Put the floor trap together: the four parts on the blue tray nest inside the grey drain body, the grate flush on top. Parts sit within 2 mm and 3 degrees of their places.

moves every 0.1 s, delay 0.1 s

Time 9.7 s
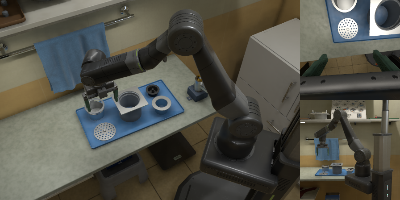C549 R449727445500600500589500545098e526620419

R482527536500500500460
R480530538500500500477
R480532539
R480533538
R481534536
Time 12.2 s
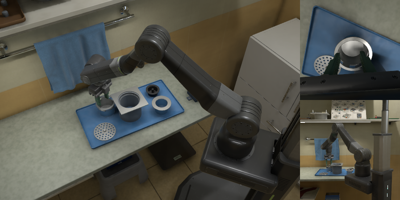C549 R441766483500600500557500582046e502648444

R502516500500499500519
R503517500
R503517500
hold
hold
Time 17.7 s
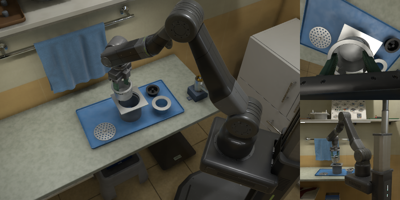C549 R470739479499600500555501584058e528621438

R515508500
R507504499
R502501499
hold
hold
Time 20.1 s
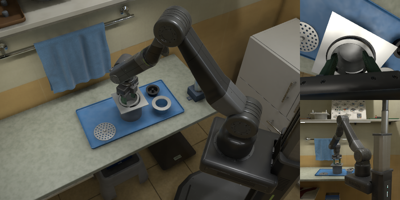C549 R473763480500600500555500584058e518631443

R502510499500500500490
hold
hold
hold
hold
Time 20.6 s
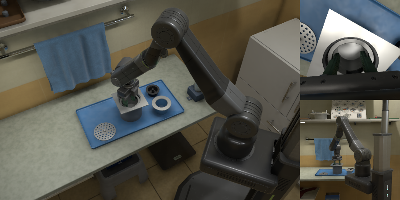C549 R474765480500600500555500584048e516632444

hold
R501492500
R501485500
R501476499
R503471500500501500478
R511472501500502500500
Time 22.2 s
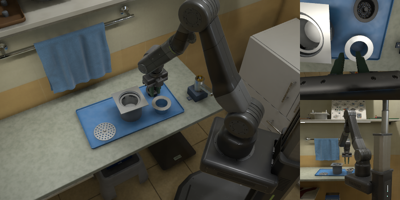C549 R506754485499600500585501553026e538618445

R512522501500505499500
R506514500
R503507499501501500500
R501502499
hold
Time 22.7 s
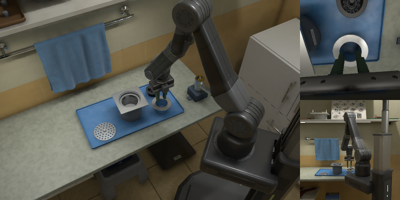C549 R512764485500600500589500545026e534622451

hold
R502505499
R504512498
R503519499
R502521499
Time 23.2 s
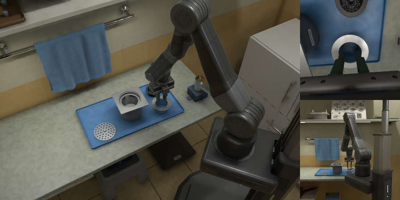C549 R513767485500600500589500545026e532624452

R501518499
R500512499500500500518
R500506500
hold
R501500499
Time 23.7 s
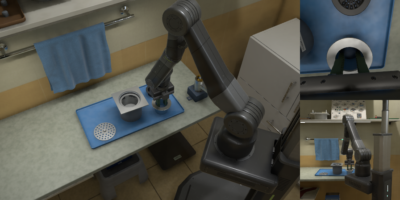C549 R513775485500600500589500545026e526630456

hold
hold
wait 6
R501492499
R500483499
R499470499
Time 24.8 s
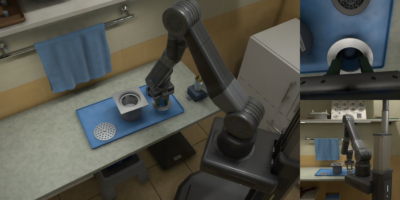C549 R513774485501600500589499545038e527629455

R496460499
R491454498
R486453497
R478459496
R471467495
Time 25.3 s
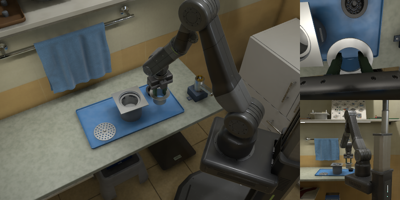C549 R510754484500600500589500545038e539617445

R463478494
R456486493
R452494492
R452499492
R459503494
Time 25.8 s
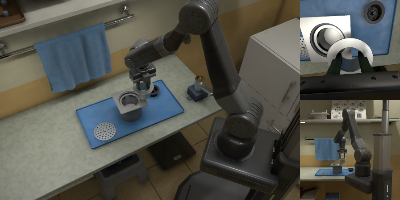C549 R489743481501600500589499545038e536617439

R470505495
R483504497
R492502498
hold
hold
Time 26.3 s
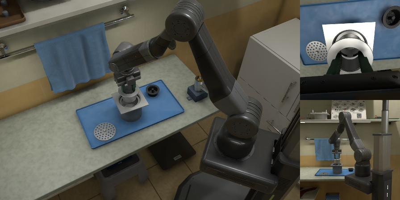C549 R474745479501600500589499545038e527622439

hold
hold
hold
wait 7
R501508500
R502518501
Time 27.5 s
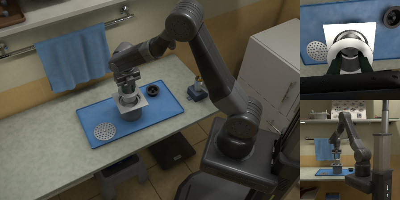C549 R474745479500600500589500545038e527622439

R502527501
R502530500500500501500
R501528500
R501522500
R501516499
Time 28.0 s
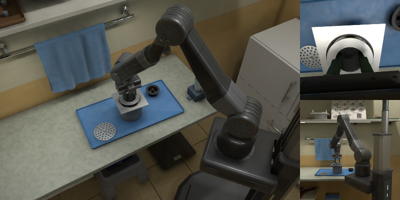C549 R474760480500600500589500545038e520629442

R501512499500500500490
hold
hold
hold
hold
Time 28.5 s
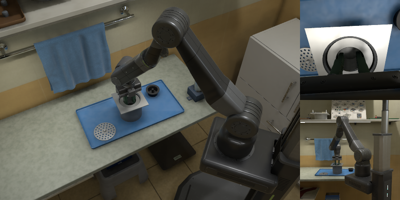C549 R474764480500600500589500545028e517632443

hold
R501493499
R501486499
R501478500
R503474502500500500493
R509477510
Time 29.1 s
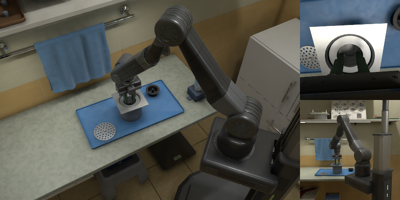C549 R474759480500600500589500545028e520629442

R515482518
R522489527
R528495534
R531500538
R532504539
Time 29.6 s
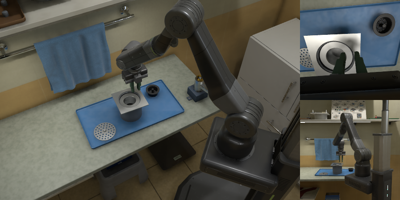C549 R485751493500600500589500545021e529624449

R531510537
R528516533
R523522527
R518525521
R512525514
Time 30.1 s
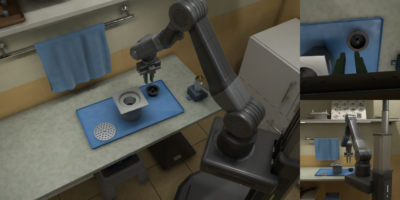C549 R498758510500600499589501545021e532629460

R507522507
R503515502
R501507500
R501502499
hold
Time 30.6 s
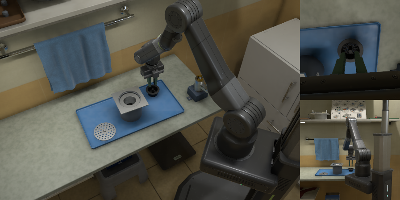C549 R502768514500600500589500545021e529635467

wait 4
R500499499
hold
R500499498
hold
R500499499
R501501499
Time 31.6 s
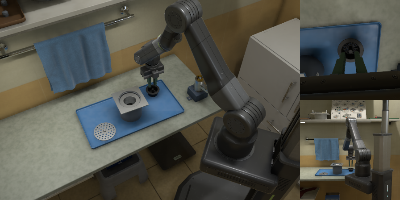C549 R502768514500600500589500545021e529635467

R502509498
R503517498
R502518498
R501515499
R500509499
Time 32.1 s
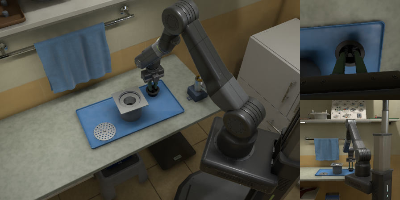C549 R502775514500600500589500545021e527638469

hold
hold
R501499499500500500479
hold
hold
hold
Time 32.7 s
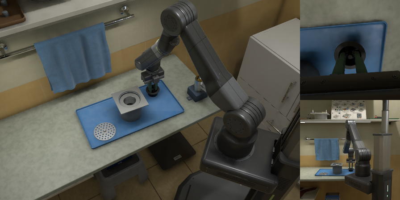C549 R502777514500600500589500545011e526640470

hold
hold
R500491499
R500481499
R499468497
R497458495
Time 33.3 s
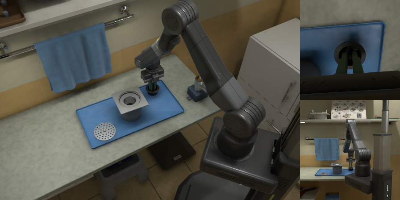C549 R502773514500600500589500545011e527637468

R493453490
R489454485
R484460478
R479468472
R474479465
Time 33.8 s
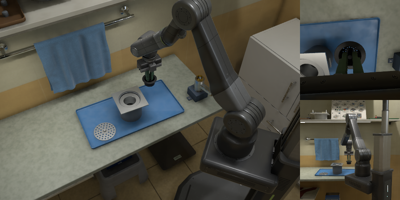C549 R497750508500600500589500545011e534624456

R469488461
R467495458
R467500458
R473504465
R480505474
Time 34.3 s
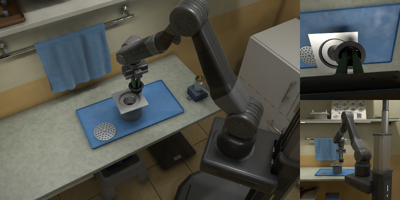C549 R481745487500600500589500545011e530622443

R488504484
R495502492
R499500497
hold
hold
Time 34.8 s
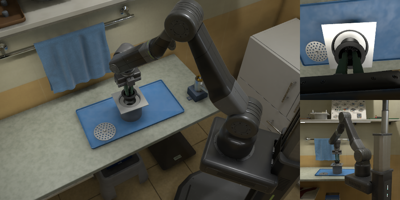C549 R474747479500600500589500545011e527623439

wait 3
R501500501
hold
hold
R501499499
hold
R501501499
R501508500
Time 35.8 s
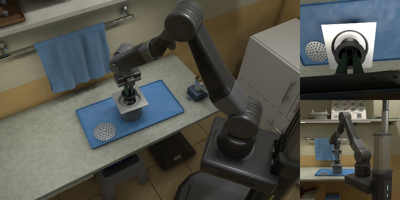C549 R474747479500600500589500545011e526623439

R501516500
R501523500
R500526499
R501521499
R501513499501500500510
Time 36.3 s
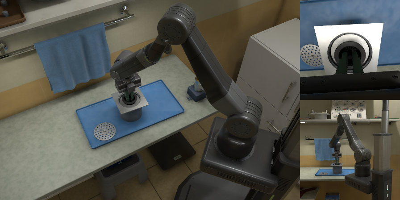C549 R474758480500600500589500545011e521627442

R501505500
hold
R501499500
hold
hold
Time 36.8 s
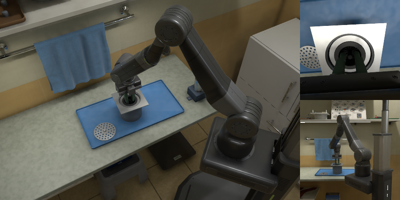C549 R474760480500600500589500545021e519629442

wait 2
R501492499
R500485499
R495481494
R489482488500500500511
R479487479
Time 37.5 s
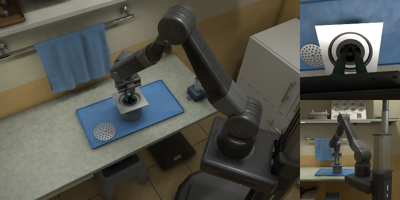C549 R474755479500600500589500545021e522627440

R470492472
R464499466
R463506464
R466514466
R469520471
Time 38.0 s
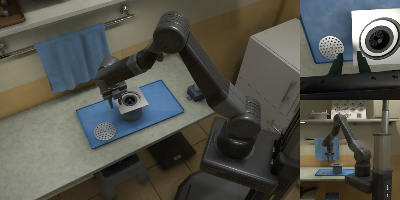C549 R455753462501600501589499545032e513631430

R475529477
R482535482
R489533489
R495527494
R499518497
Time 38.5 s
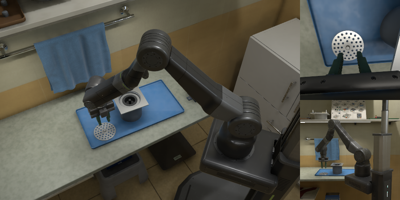C549 R445768452501600501589499545032e503642426

R500509499
hold
R501500501
hold
hold
R501509499
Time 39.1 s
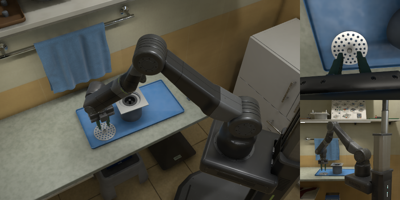C549 R444773452500600501589500545032e500645426

R500518499
R500521500
R501516500
R501508500
R501502500
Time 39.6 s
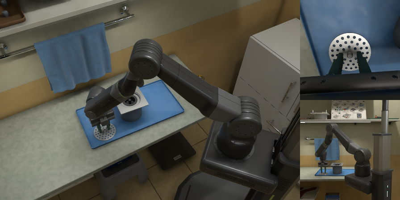C549 R444781451500600500589499545032e497650427

hold
R501500500499500500468
hold
R501499500
hold
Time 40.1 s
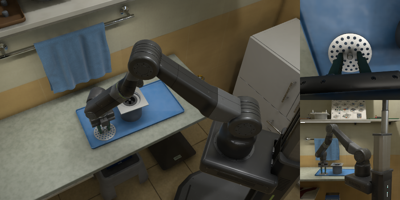C549 R444782451500600500589500545032e496651427

hold
hold
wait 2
R501493500
R501485500
R501474500
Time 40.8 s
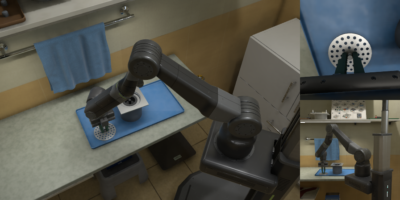C549 R444781451500600500589500545013e497650427

R501463500
R502455502
R504453504
R509456508
R515462513
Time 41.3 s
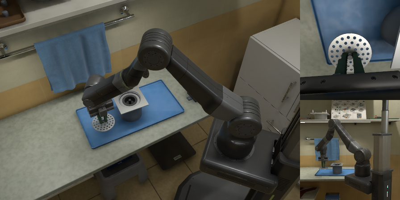C549 R445762452500600500589500545013e506638426

R523473520
R528484525
R533492530
R536497532
R536500533
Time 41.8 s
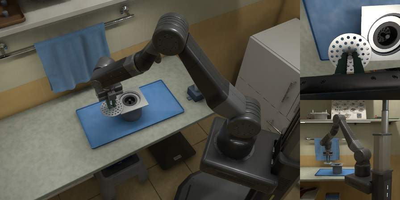C549 R459749465500600499589500545013e519627433

R534501531501500500500
R528503525
R521504518
R513504511
R507501505
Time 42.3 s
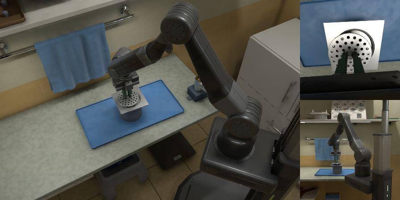C549 R473751478500600500589500545013e524625439

R503500501
hold
hold
R500505499
R500510499
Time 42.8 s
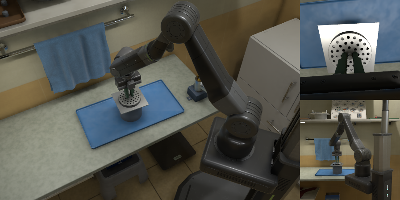C549 R474752480500600500589500545013e524625440

R500510500
R501507500
hold
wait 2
R500499499500500500540
R500499499500500500540
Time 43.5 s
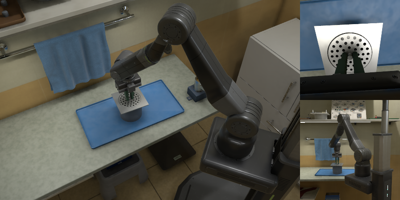C549 R474756480500600500589500545013e521627441

R501499500500500500540
R501499500500500500540
R501499500500500500540
R501498499500500500540
R501493499500500501540
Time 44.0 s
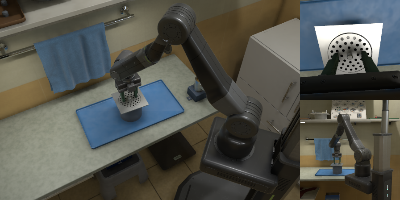C549 R474756480500600500589500545068e522627441

R501486499500500501532
R502475498500500500500
R502467496
R505466491
R508471486
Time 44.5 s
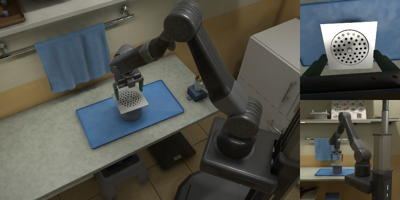C549 R475744478500600500589500545110e529620437

R509480483
R509489483
R507496488
R504499494
R502499497
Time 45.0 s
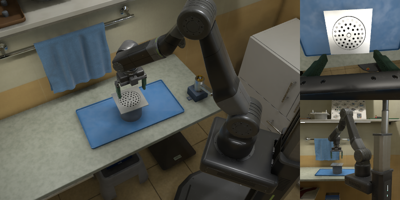C549 R478737471500600500589500545110e535616433

hold
hold
R501500500
hold
hold
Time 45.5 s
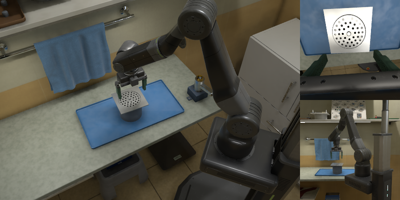C549 R479737471500600500589500545110e535616432

hold
hold
hold
hold
hold
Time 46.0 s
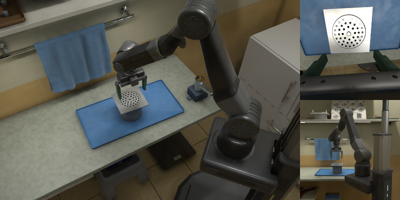C549 R479737471500600500589500545110e535616432

done
